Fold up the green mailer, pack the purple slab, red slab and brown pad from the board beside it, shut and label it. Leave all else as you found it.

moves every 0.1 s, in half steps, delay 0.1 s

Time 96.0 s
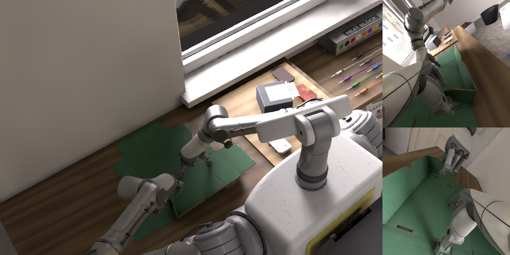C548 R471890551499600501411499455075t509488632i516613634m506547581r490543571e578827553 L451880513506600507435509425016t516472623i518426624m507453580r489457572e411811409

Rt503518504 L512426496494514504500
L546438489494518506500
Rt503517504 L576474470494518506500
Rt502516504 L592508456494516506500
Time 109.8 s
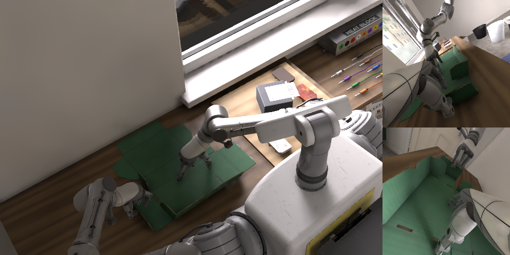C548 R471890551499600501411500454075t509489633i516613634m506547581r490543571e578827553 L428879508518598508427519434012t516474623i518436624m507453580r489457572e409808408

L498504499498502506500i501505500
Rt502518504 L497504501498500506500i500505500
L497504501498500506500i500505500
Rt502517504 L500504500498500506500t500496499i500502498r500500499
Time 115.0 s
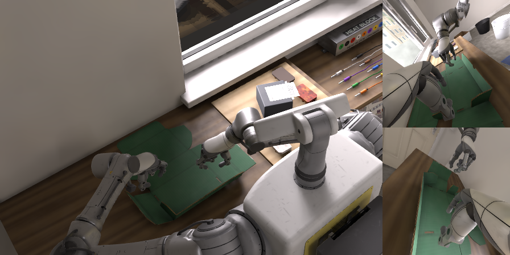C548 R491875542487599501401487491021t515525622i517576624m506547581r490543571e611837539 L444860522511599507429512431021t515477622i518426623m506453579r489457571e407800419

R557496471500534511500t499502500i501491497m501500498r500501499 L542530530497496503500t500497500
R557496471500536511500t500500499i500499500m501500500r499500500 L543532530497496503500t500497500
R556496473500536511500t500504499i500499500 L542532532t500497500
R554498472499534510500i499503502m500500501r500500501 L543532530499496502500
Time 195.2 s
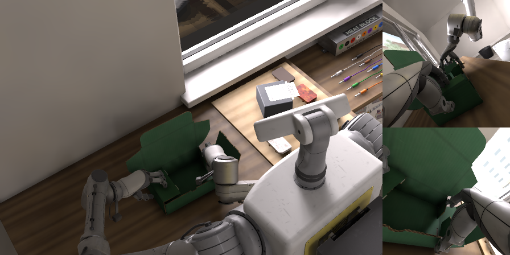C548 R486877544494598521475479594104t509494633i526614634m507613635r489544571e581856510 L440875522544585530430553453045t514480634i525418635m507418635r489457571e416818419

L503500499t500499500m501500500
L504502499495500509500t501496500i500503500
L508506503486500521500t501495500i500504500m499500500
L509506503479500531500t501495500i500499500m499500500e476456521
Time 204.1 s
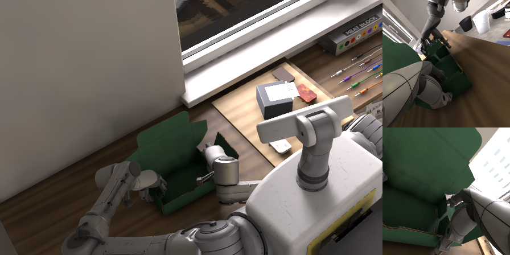C548 R487878544494598521475478594104t509490633i526616633m507613635r489544571e581856510 L437883521502600506416505446008t517458632i525433634m507433633r489453560e410803427

L503544497t502475489i499508497
L504544495492498497500t502475488
Lt502474488
Lt502475489
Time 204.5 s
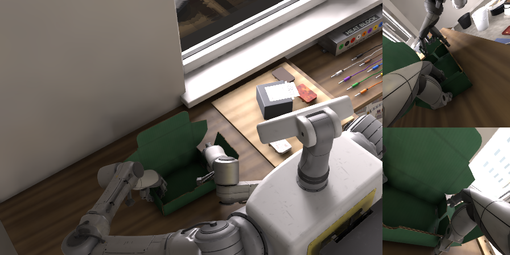C548 R487878544494598521475478594104t509490633i526616633m507613635r489544571e581856510 L437884521499600505416502446007t517458632i525436633m507435632r489453559e410802428

Lt502475489
Ri500500499 Lt502474489
Ri500499500 Lt502474488
Lt502474488
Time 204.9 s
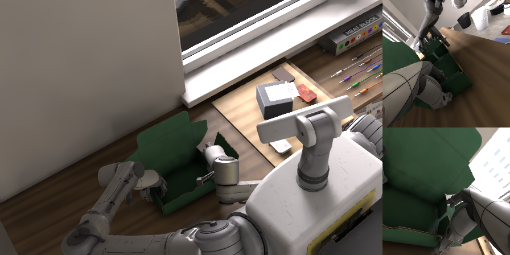C548 R487878544494598521475478594104t509489633i526615634m507613635r489544571e581856510 L437884521499600505416502446007t517459632i525436633m507435632r489453559e410802428

L502540494t502479491i499503499m500501499
L502536494t501483494i500501500m500499500
Lt501486495i500499500m500498500
L502534494t500488496i500499500m500498501
L502534494494496492500t500489497i500498500m500498501
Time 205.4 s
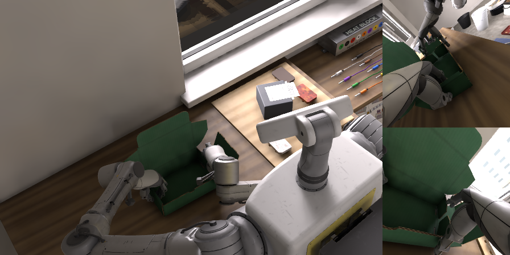C548 R486878544494598521475478594104t509489633i526615634m507613635r489544571e581856510 L437884521499600504416502446010t517459632i525434633m507433632r489453559e410802428

Rt500501500 Lt500490497
L502534494t500490497i500499501m500499501
Lt500490497
Lt500490497m500499500
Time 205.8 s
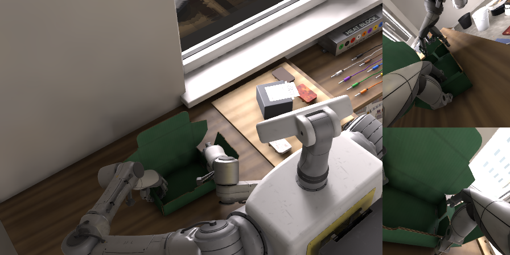C548 R486878544494598521475478594104t509490633i526615634m507613635r489544571e581856510 L438884522500600505416503445013t517461633i525432634m507431633r489453558e410802428

Lt500490497
L500534494t500490497
Lt500490497i500500499
Ri500501499 Lt500490497
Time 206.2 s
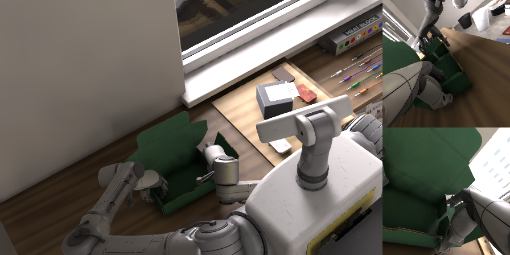C548 R486878544494598521475478594104t509490633i526615634m507613635r489544571e581856510 L438885522500600505416502445015t517462633i525431634m507430633r489453558e410803428

Lt501490497
Lt500490497
L499524491496498488500t502481493i500505499m500504499r500501503
L497512490498498480500t503471488i499510498m499509497
Ri500501499 L494502492500498475500t503471487
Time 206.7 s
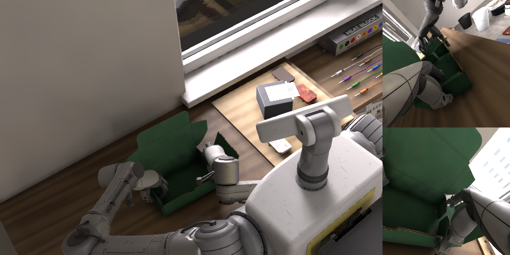C548 R486878544494598521475478594104t509490633i526615634m507613635r489544571e581857510 L438884521502600505416505445013t517462633i525432633m507432633r489453559e410804427

L493494491501498473500t503469486i499511496m499510496r500500501
L494492494500496477500t504469486
Lt503470486i499511496m500509496
L503500499498498493500t503473487m500508497
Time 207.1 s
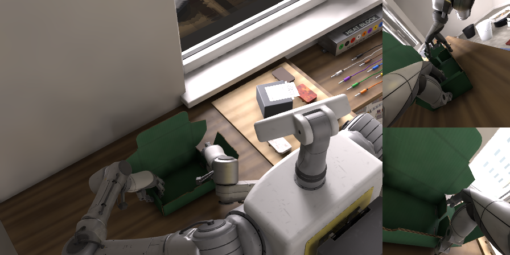C548 R486878544494598521475478594104t509490633i526615634m507613635r489544571e581857510 L437883521516599507418517446004t517457632i525436633m506436632r489452562e410806425

L504500499t503472487
Lt503472487i498509497m500509497
Lt503471486
L503500499t503471486i498510497
Lt502471486
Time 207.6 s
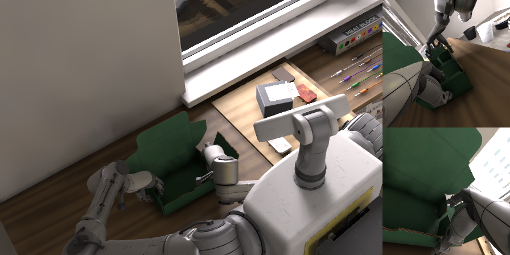C548 R486878544494598521475478594104t509490633i526615634m507613635r489544571e581857510 L437883520517598507418518446004t517457633i524437634m506436633r489452562e411806425

Lt502471487
Lt502471486
Lt502471486
Lt502472486i499510496
Lt502472486
Ri500500499 L504504499498498499500t501477489i499507497m500506497
L504510501495498502500t500481492i500505498m500504498
L504516501494498504500t500483494i500503499m500503499
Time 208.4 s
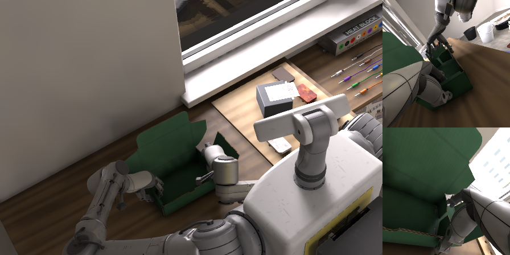C548 R486878544494598521475478594104t509490633i526615634m507613635r489544571e581856510 L437883520516598507418517445004t517457633i524437634m506436633r489452561e411806425

L504520499494498504500t499485494i500502499m500502499r500501499
L504526499495500502500t501486495m500501500
L503530499t501487496i500501500
L503532499t501488496m500501500
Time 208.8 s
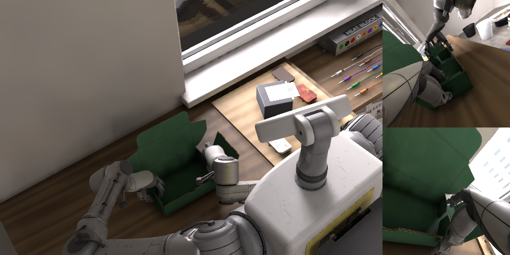C548 R486878544494598521475478594104t509490633i526615634m507613635r489544571e581856510 L437883521512599506417513445005t517457633i525436633m507435633r489452560e411805426

Lt501489496
L503534497t501489496m500500499
Lt501489496
Ri499500499 Lt501489496
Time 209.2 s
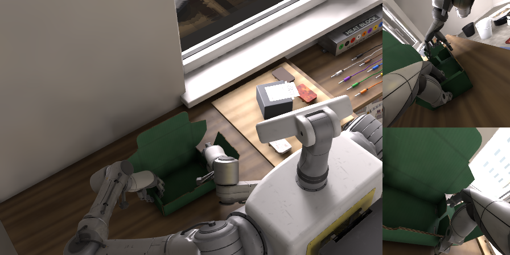C548 R486878544494598521475478594104t509490633i526615634m507613635r489544571e581856510 L437884521511599507417513445006t517458634i525436634m507435633r489453560e411806426

Lt501489497i499500500m500500501
Lt501489497
Ri499499499 Lt501489497
Rt500501501m500499500 Lt501489496
R502494501t501507501i500494501m500496500e497496508 L501528496491498497500t501489496
